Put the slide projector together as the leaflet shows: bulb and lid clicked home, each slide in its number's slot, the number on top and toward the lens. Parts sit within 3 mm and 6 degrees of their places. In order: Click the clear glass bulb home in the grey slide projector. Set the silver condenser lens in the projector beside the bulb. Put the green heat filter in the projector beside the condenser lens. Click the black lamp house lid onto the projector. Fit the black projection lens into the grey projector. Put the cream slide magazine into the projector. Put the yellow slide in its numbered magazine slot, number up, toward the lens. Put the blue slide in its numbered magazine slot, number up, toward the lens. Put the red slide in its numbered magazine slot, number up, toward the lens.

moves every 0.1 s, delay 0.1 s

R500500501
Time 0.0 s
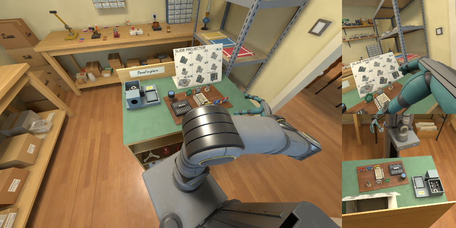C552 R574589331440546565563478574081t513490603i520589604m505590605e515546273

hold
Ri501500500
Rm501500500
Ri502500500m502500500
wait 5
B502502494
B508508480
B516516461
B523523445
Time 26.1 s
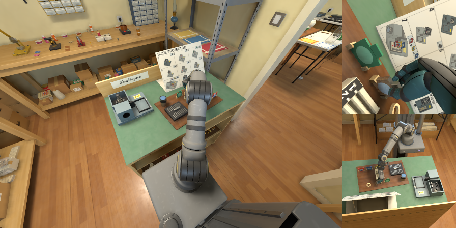C552 R531645426528594520441500581009t513529605i520551605m505549606e523569326

Rt500500499i500495500m500499499
Rt500504498i500499499m500497498
Rt500509497i499498499m500495498
R500499500t501511497
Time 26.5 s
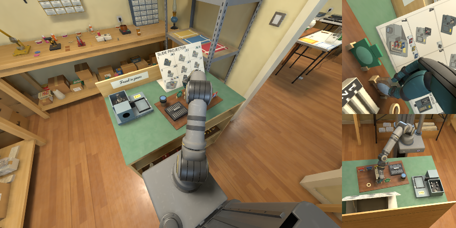C552 R531645426528594520441500581006t513528605i520547606m505548606e523569326

R500494500
R500488501t500509498i499497499
R500480501m499494497
R500476500
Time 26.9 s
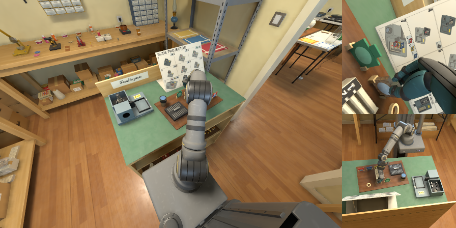C552 R531644426528594520441500581005t513530605i520549606m506548606e523569326

R500475500
R500477500
R499484500
hold
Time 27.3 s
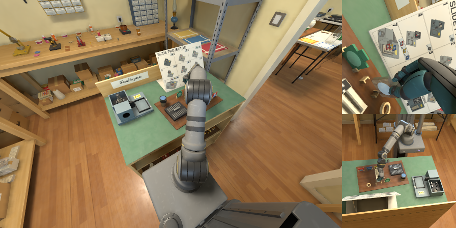C552 R531636426528594520441500581005t513530605i519548606m505547606e522567324

R500497500
hold
hold
R499489496
R496479492
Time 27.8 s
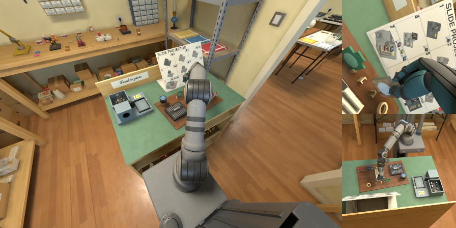C552 R531634426528594520441500581005t513530605i519548606m505547606e522566324

R485472484500498500500
R473473478500495500500
R460475474500491500500
R452478471500489500500
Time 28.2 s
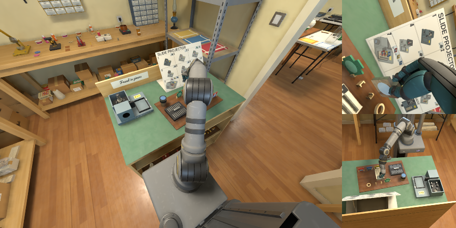C552 R527626422527594521439500579005t513530605i519548606m505547606e520561318

R448480470499489500500
R447481469499489500500
R447481469499489500500
R447481469500488500500
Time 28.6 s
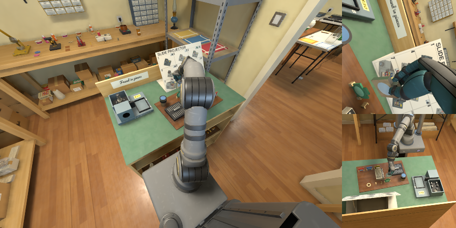C552 R511619412525594524430500571005t513530605i519548606m505547606e516554308

R449482471500489500500
R453483473500490500500
R460486478499492500500
R470489483499493501500
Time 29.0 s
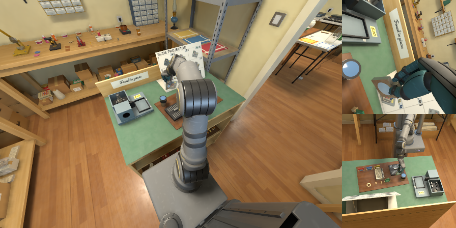C552 R493613402522594528421500562005t513530605i519548606m505547606e514550300

R482494490
hold
R498499499
hold
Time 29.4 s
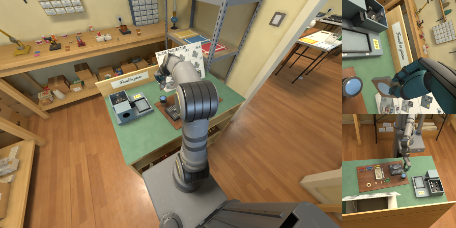C552 R485610398519594528418500557005t513530605i519548606m505547606e513549297

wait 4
R501500501
hold
hold
Rm500496498
hold
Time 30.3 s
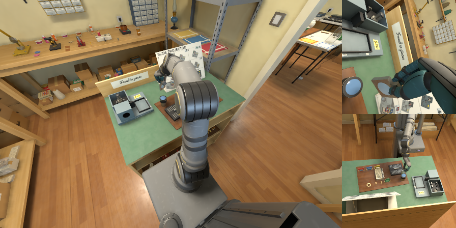C552 R485610398519594528418500557005t513530605i519548606m505547606e513549297

B500501500
B500509500
B499524501
B499541501
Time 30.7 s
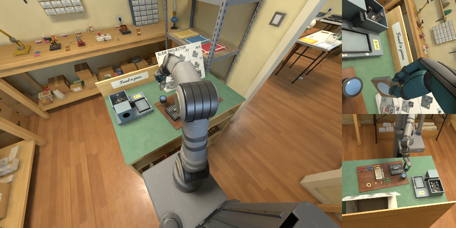C552 R485610397519594528418500557005t513531605i519548606m506548606e513549296

B499552501
R497499499 B499556502
B498551502
B499539501
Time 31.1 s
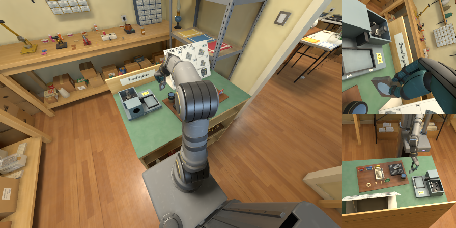C552 R485610398519594528418500557005t513531605i519548606m506548606e514549297

B499521500
R503500503500500500500
hold
hold
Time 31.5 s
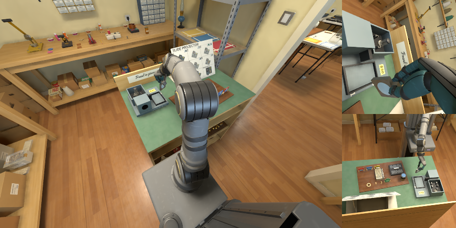C552 R486610398519594528418500557005t513531605i519548606m506548606e514549297

hold
hold
hold
R503498488
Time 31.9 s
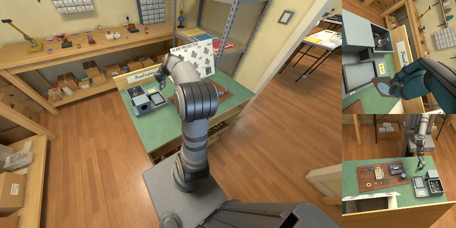C552 R485610398519594528418500557005t513531605i519548606m506548606e513549297

R505496474500501501500
R508494458500502501500
R509493450500503501500
R505494449501504502500
